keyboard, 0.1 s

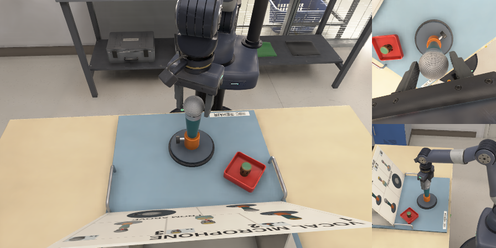R 26 429 434, 0 100 0, -92 0 39, 60. Camera 606, 1 75 66, 100 -2 0

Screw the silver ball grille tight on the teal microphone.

> q12
